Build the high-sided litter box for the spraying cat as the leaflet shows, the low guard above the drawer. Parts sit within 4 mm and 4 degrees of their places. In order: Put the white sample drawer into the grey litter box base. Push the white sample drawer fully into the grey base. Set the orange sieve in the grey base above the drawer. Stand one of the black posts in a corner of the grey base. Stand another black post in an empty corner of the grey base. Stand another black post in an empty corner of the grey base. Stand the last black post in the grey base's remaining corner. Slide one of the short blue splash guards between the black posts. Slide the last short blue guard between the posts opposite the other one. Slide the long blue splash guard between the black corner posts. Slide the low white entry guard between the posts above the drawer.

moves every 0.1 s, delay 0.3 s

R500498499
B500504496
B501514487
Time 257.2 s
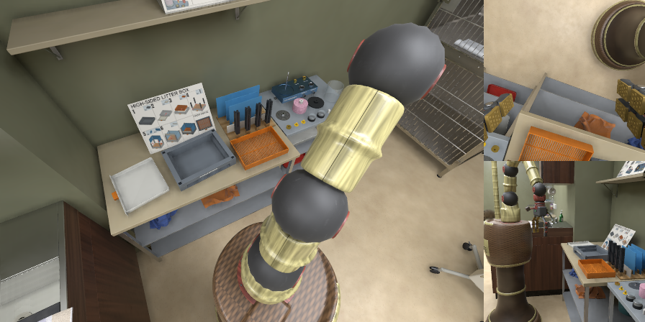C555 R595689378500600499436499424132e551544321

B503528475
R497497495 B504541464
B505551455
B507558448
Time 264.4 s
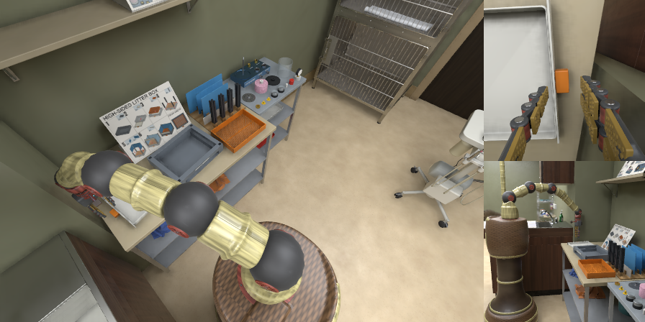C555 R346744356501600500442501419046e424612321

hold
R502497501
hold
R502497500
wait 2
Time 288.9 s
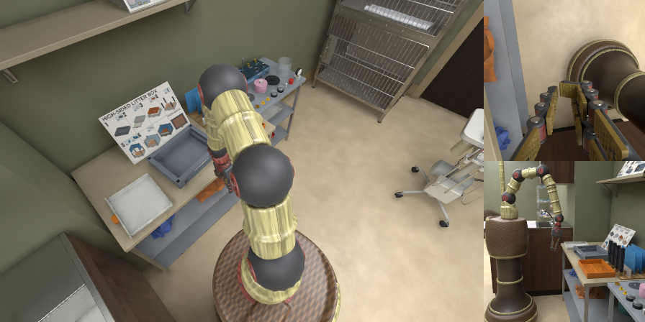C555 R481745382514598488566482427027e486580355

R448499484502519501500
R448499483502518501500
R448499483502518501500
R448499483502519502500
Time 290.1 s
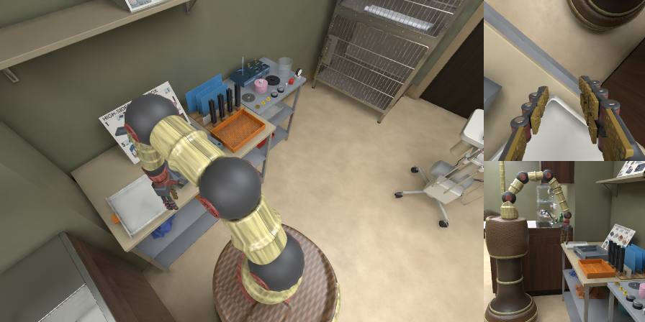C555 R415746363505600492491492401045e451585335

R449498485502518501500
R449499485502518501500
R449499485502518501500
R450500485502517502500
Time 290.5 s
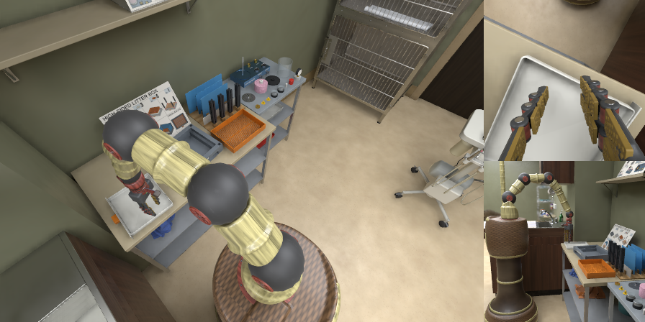C555 R390746355503600495462496408045e441590328

R450500485502517502500
R453500486502517501500
R457500487502516501500
R467501490501512501500
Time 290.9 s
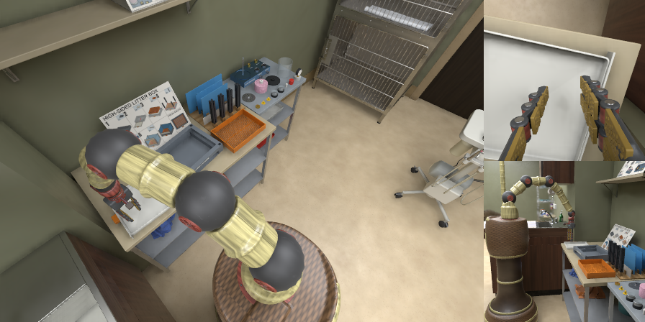C555 R370747350501600498442499419045e432598321

R478500493501508501500
R491498497
R499497499
hold
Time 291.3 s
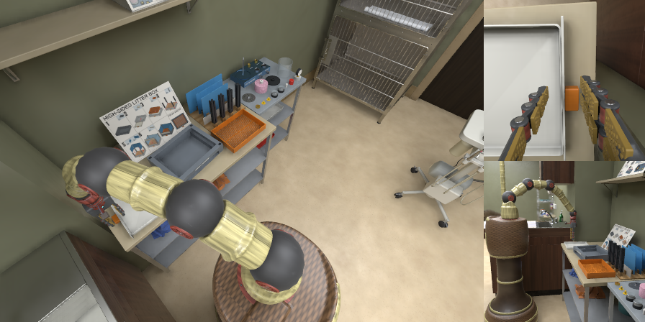C555 R355748345501600500427501432045e426605316

R502499500500500501500
hold
R501498500
hold
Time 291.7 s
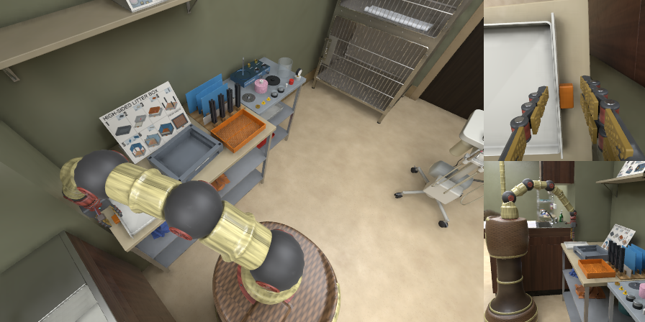C555 R355748345500600500427501432045e425605316

hold
R502497501
R503497501
hold
hold
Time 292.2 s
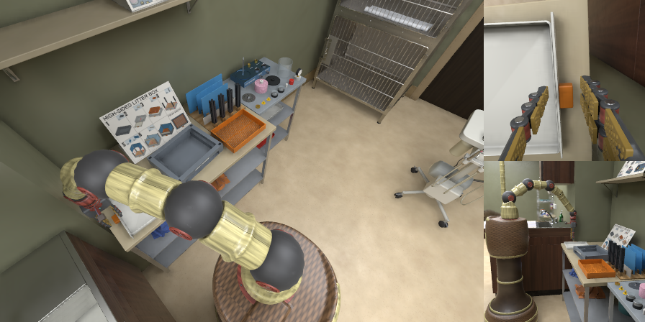C555 R355747345500600500427500432045e426605316

hold
R496504505
R492510510
R491519511
R492522509500500500460
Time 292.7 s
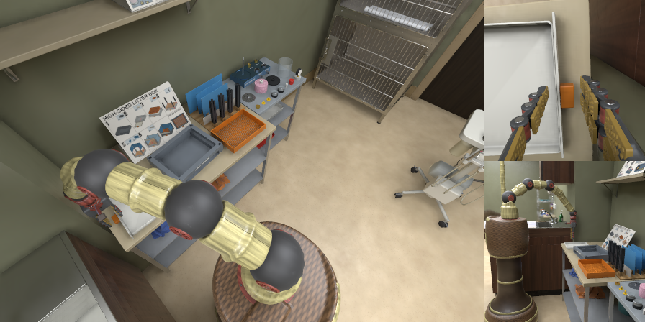C555 R355747346500600500427500432045e425606317

R497521505500500500460
R500516501500500501460
R502508499
hold
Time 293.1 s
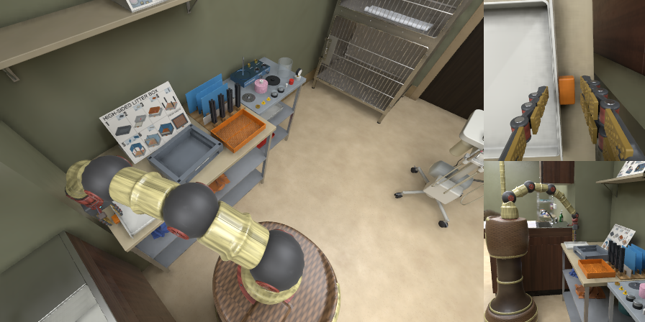C555 R351756350501600500427501432045e423618319

hold
hold
R501498500500500500460
R501498500500500500462
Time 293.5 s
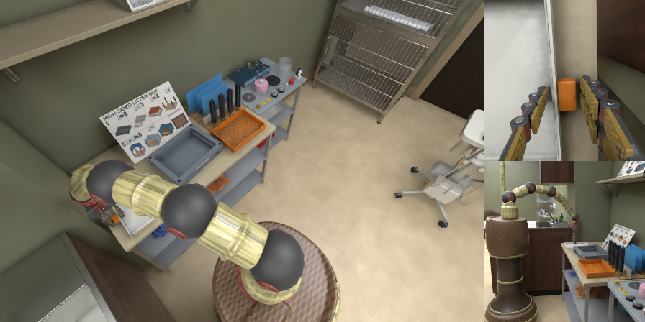C555 R351760350500600500427500432044e423619319

hold
hold
hold
hold
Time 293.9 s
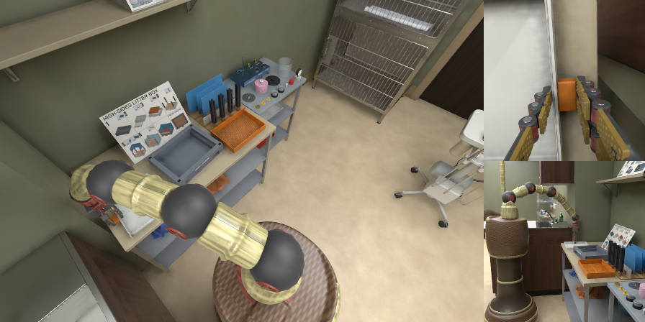C555 R351760350500600500427500432032e423620319

R501494500
R502491500
R502488501
R502488501
R501491500
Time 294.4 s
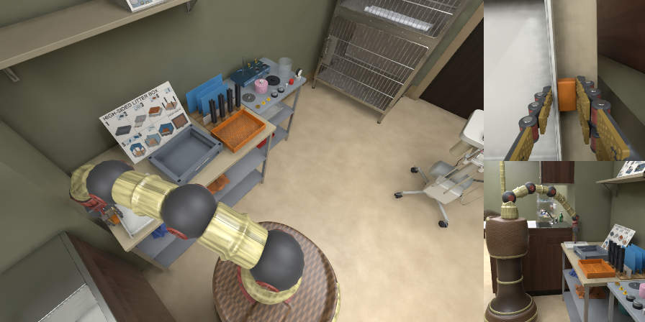C555 R351759350500600499427499432031e423618319

R501496499501500498500
R501497500
hold
R502495500501499500500
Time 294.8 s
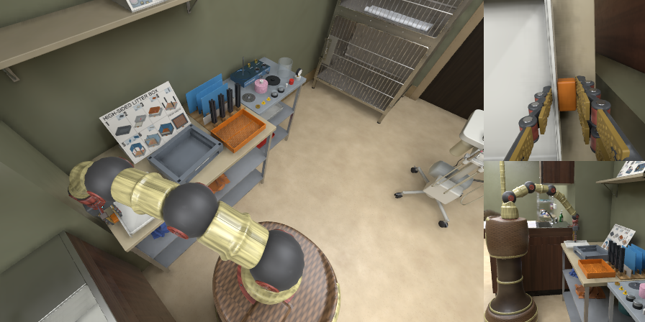C555 R351756350500600499427500432031e423617319

R505488499
R510478499501497499500
R522469498500492499500
R536465497499488499500
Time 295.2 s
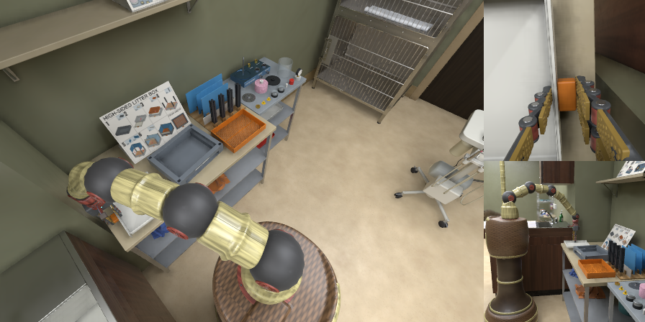C555 R352755350500600500428500431031e424615319

R544463498498485499500
R548464499498484498500
R549469500498483498500
R551473503498482498500
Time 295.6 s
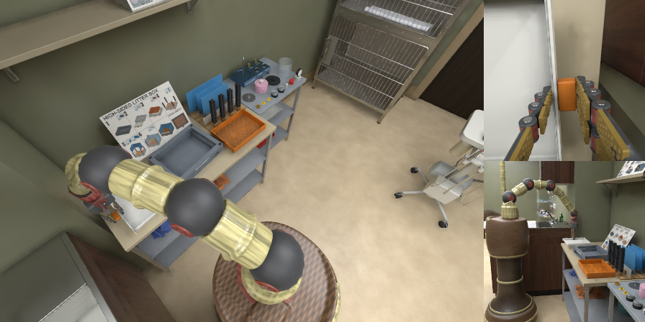C555 R362744349500600499438499422031e432596319

R553478506498481498500
R555483510498481498500
R556490512498481498500
R556494514499482498500
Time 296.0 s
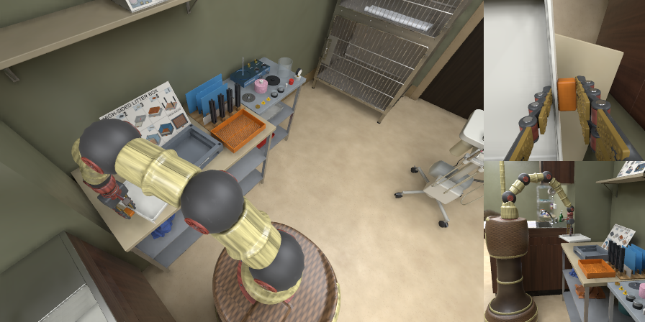C555 R382732349500600495461496408031e443580321

R556498514499482498500
R556498514499482498500
R557497512498481499500
R556495511499481499500
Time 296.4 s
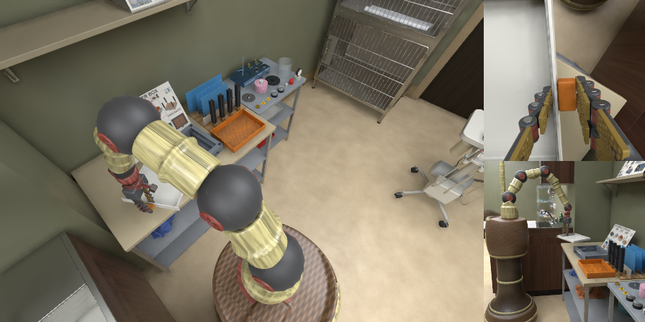C555 R408729355503600492492492401031e454573326

R557494509499482499500
R557493508499482499500
R557493508499481499500
R556492509499482499500
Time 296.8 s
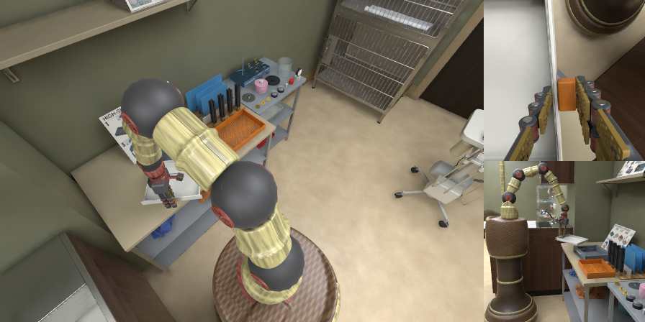C555 R429728359506599490517489402031e465568330

R557493509499482498500
R557494510499482498500
R556495512499483499500
R555496515499484499500
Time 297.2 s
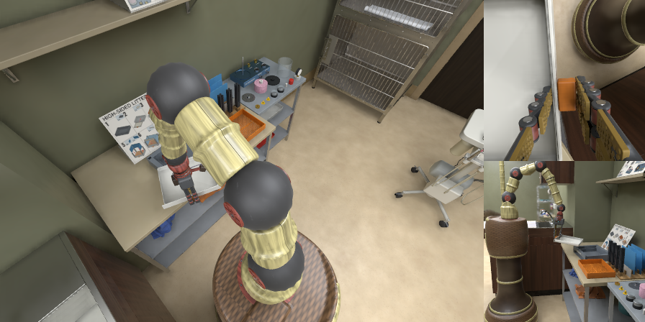C555 R453726362508599488544486411031e477563334

R554500518499484499500
R551505522500486499500
R545513528500489499500
R537521532501491499500
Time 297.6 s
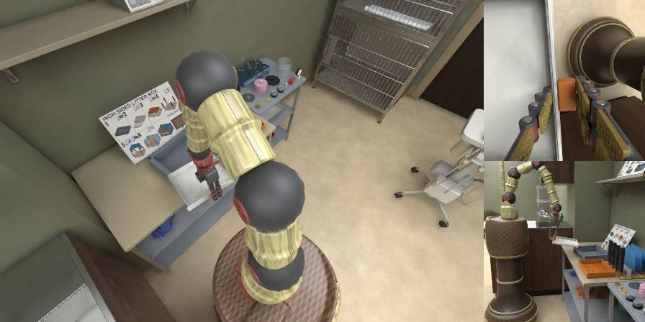C555 R476725368512598487565482426031e489562339

R524530531501494500500
R511535527502497500500
R502531518502499500500
R497521509
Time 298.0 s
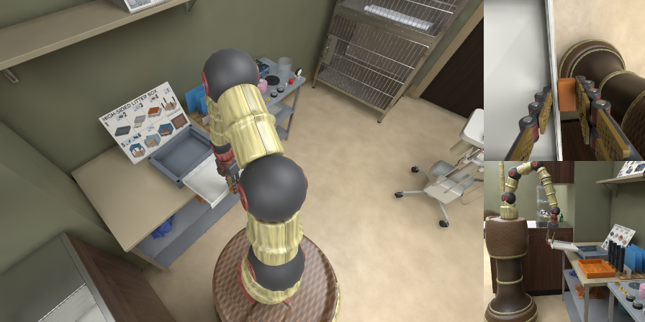C555 R494733379515598487576480438031e496570351

R496510503
Re499503507
hold
hold
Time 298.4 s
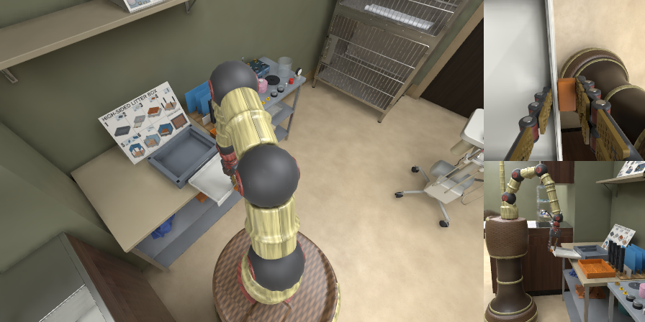C555 R495745385516598487577480439031e495580357

hold
R500498499501500502500
R498499500
R495501501500500500500
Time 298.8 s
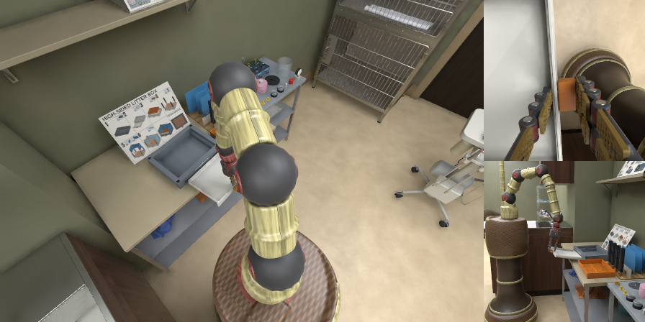C555 R495745386516598488577480439031e495580358

R493502502499500500500
R493502502
R495500502
R497498502
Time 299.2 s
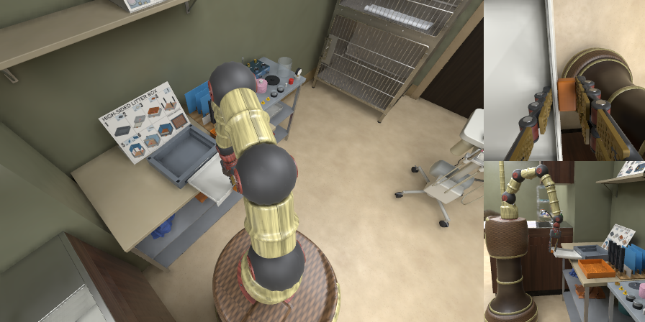C555 R493746387516598487577480439031e493582359

R499495501
R499492499
R499491499
R499491500
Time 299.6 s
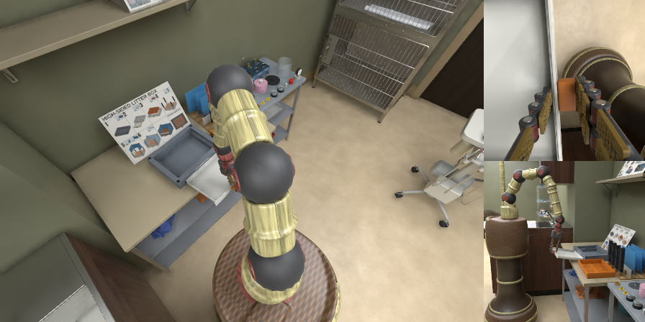C555 R492747388515598486577480439031e493582359

R499494500
R498499501502500503500
R498505501503500504500
R498511501504500505500
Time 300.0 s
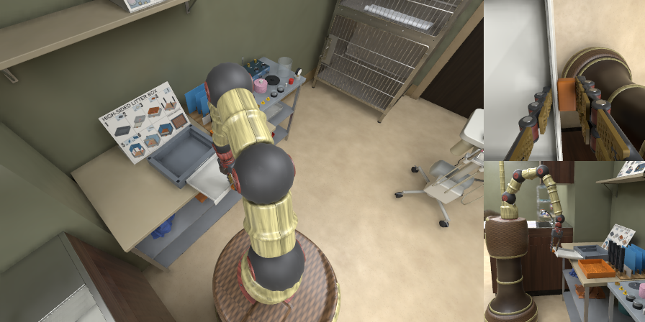C555 R491745388516598486577479439032e493580359

R498510500504500505500
R499504499
hold
R500498499500500500500
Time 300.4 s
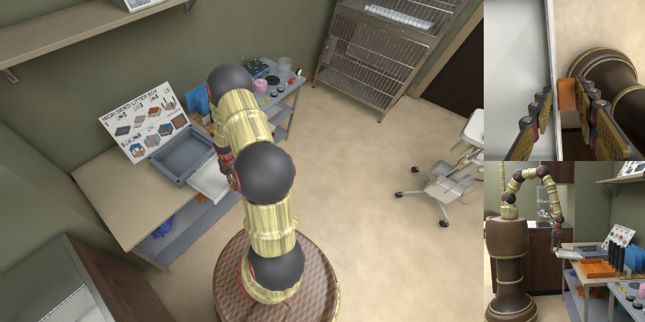C555 R490749389511599490578485439032e494583360

hold
hold
R498504500502500503500
R496510501504500505500
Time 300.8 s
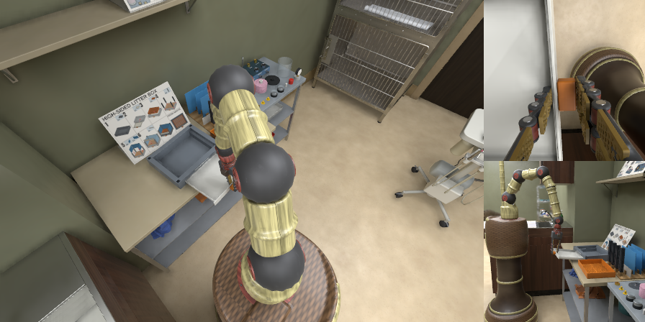C555 R490750389510599491578486439031e494583360

R492515505505500506500
R487515509506500507500
R480512515505500506500
R475507519504500504500
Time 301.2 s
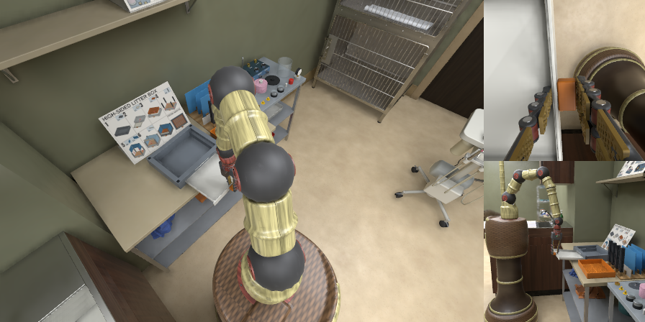C555 R488754390505600495578493438032e494586362

R469502524
R466499526
R464497527
R465497526
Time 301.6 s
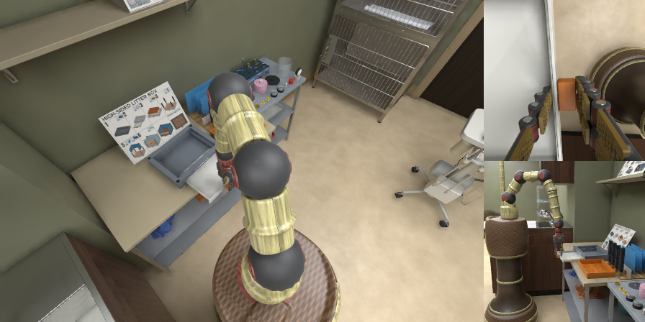C555 R478759398500600499579500438031e490592364

R467497525
R469497523501499502500
R476497518
R484497511
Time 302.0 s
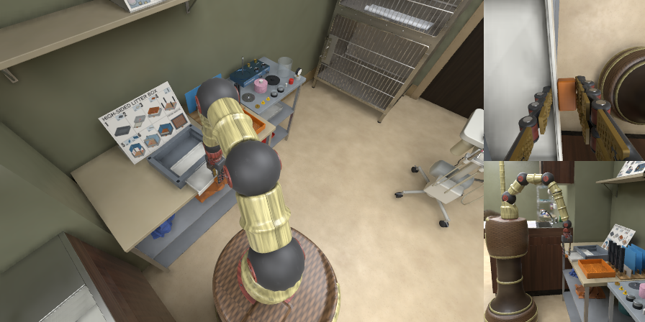C555 R463759410500600499578499438031e482597365

R491496506
hold
hold
hold
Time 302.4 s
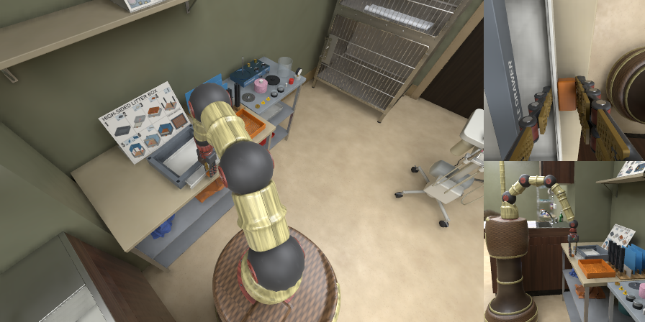C555 R456759416499600499579500438031e479600366

hold
hold
R499498497
hold
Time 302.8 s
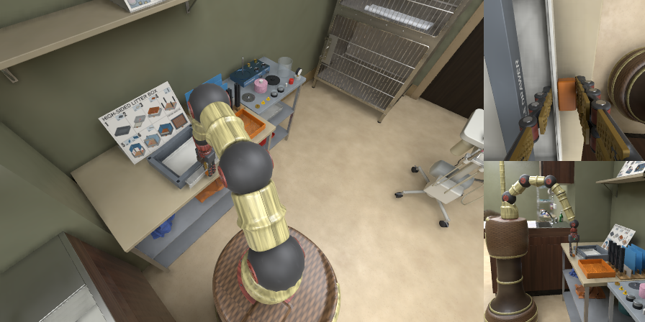C555 R456759416499600499579500438031e479600366

R499498498
hold
hold
R500498498501499501511
R500500498500500500500
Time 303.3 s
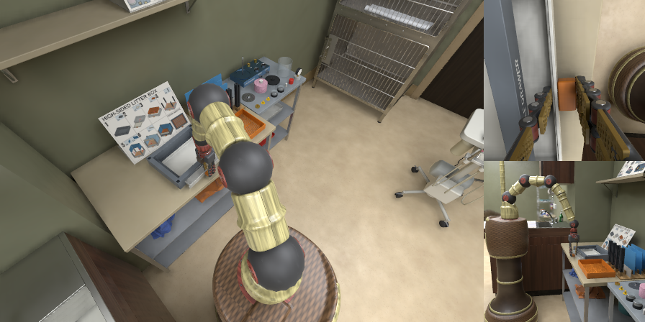C555 R455759416499600500578500438031e479600366

hold
hold
hold
hold
hold
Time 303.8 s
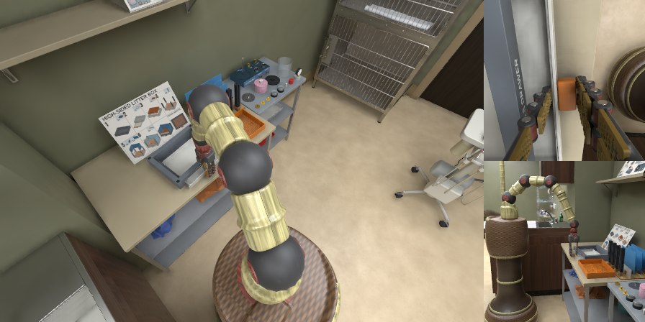C555 R455760416499600499578500438042e479601366

R500496499
R500488499
R501479498
R505477494
R511481490500500500460
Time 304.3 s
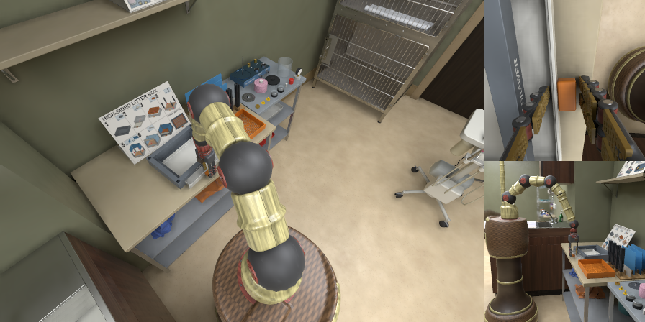C555 R455758416499600499578500438043e479599366

R519490484500500499460
R523500481500500499460
R517513486
R507521495500500499460
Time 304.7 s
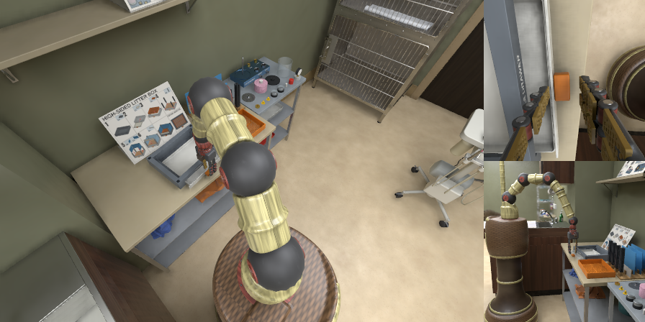C555 R459751414499600500578501438042e482591363

R496519502
R490512505
R488503508
R489499508
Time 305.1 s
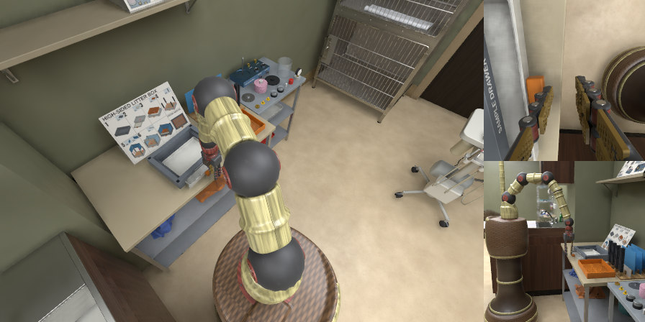C555 R464757410500600500579500438023e482596365

R488497509
R487498509
R486498511501500501500
R487498510
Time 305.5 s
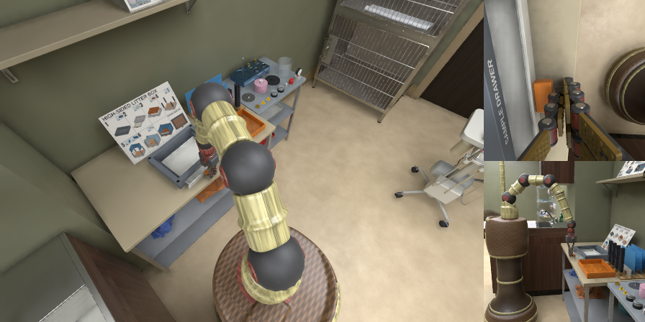C555 R459760413501600499578499438000e480599366

R492499504
hold
hold
R504491496
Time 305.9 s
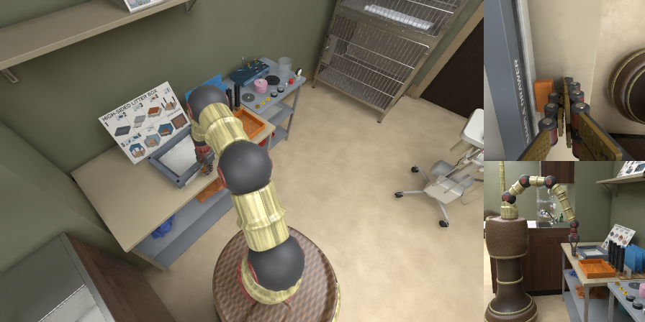C555 R454760417500600500578500438000e478601366

R508483494
R510478498
R512479505500500500519
R519482517
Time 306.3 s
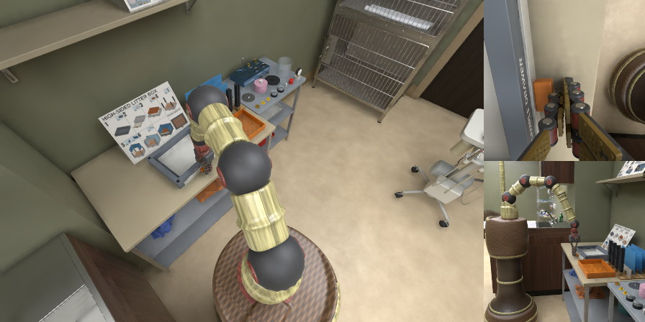C555 R456757416500600500578500438000e479598365

R527486528500501500500
R533489534
R535489537
R536488537500501499500
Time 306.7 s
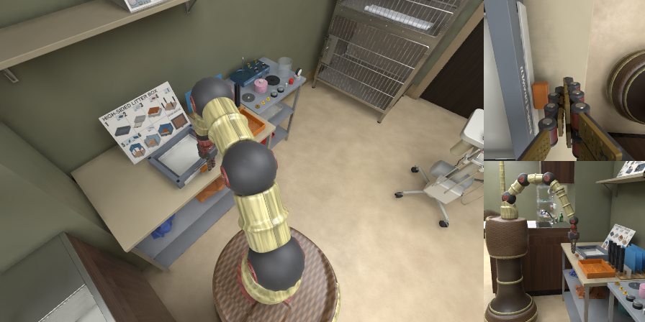C555 R464750423500600500578501438004e485594367

R536489536
R536489536
R536490536
R536490537501501500500
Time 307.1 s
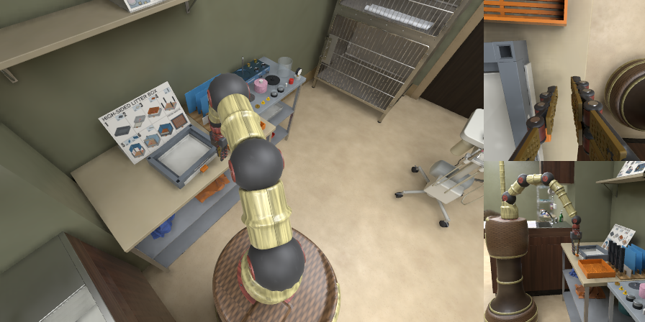C555 R476746437500600500577500437019e495597372

R536491537
R536491536501502500500
R535491536
R534493535501503499500
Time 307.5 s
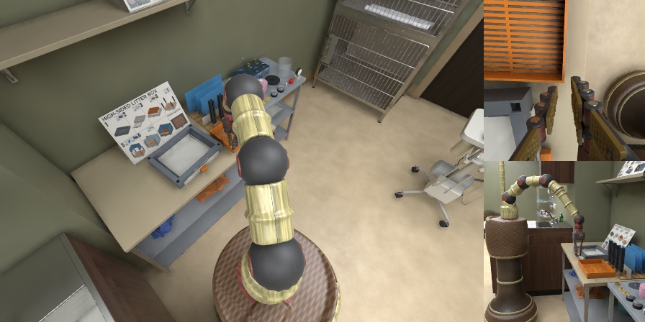C555 R494742455500600500577500436019e505602378

R531495532501505499500
R524497524501504500500
R516497516501503500500
R507497506
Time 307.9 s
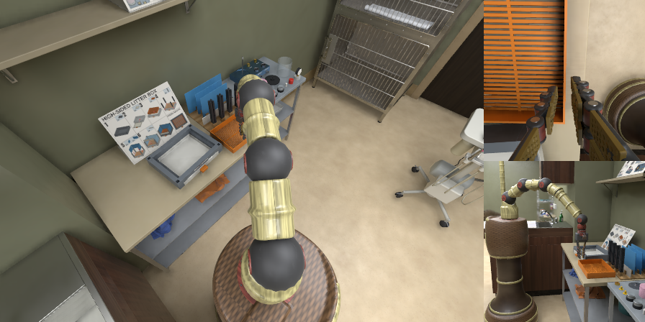C555 R507740469500600500574500433019e513612383

hold
R500498498
hold
R500500499
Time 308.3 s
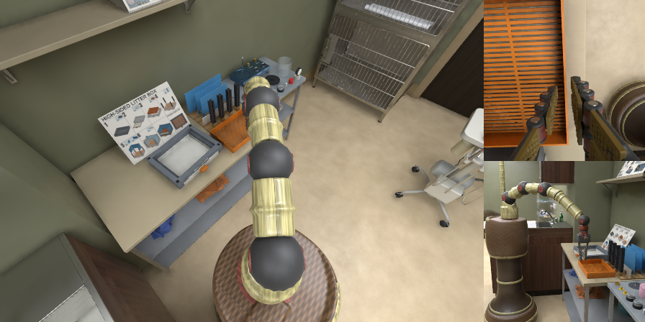C555 R512740475500600500572500430019e515616384

R500507499
R500516498
R500526497
R500529497500500500481
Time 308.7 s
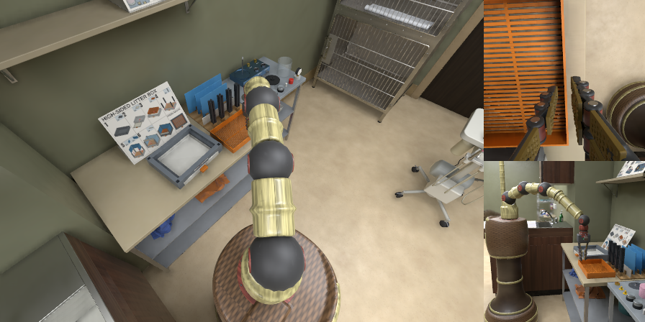C555 R512741475500600500572500430019e515618384

R501526497
R501517498
R500507498
R500501498
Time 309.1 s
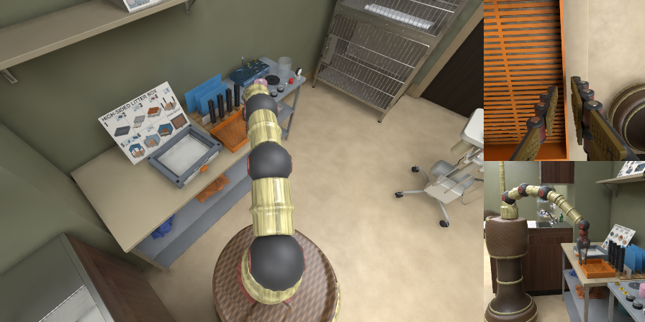C555 R512753475500600499572500430019e515628386

R500498498
hold
hold
hold
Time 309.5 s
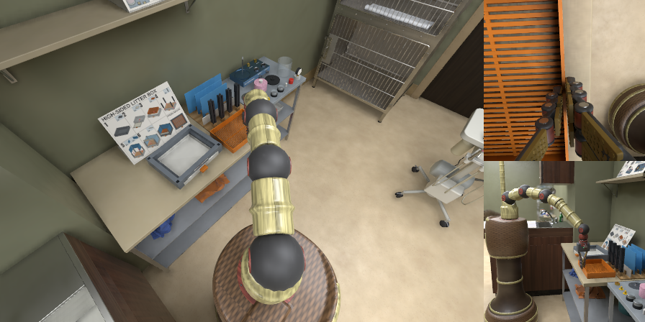C555 R512756475500600500572500430004e515630386

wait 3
R500496498
R500488498502500501500
R500476498503500502500
R498460496
R496451490501499502500
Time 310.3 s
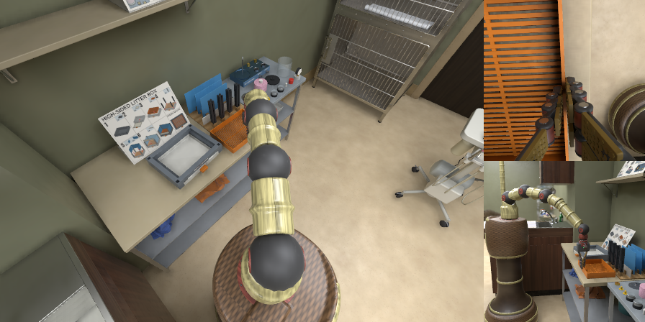C555 R512756474500600500572501430004e515628385

R490452481
R484459472500498501500
R476470464500497500500
R470479460
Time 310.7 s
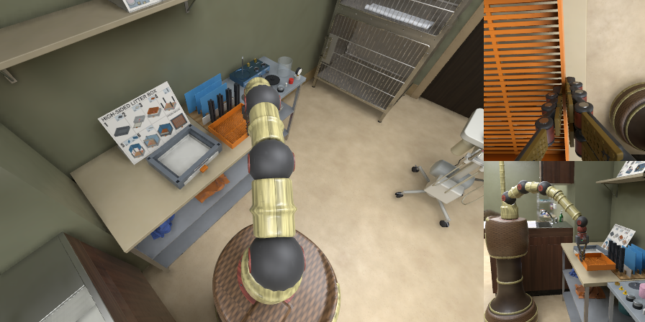C555 R510738470498600503572503431004e515609381

R466488457499498501500
R464492458
R463494459500498501500
R461494461500498501500
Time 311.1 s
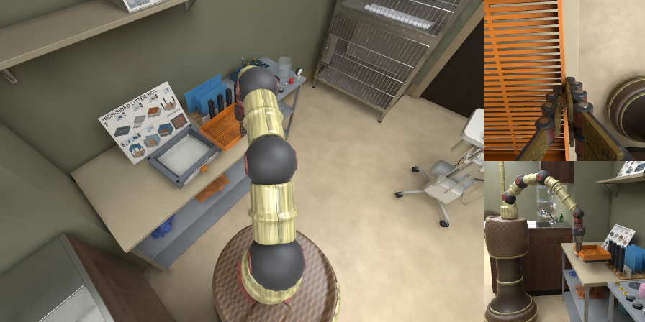C555 R499729455498600503574503433004e508591373

R458495464500497501500
R456497469500497501500
R452501476
R450506482500499501500
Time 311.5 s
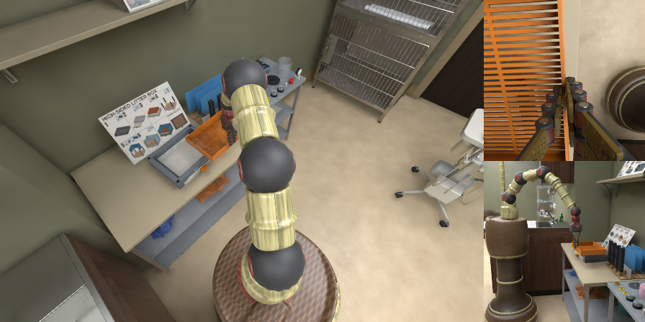C555 R482728439498600503577503436004e499583366

R449511487
R450512490500499502500
R452512492
R456512493
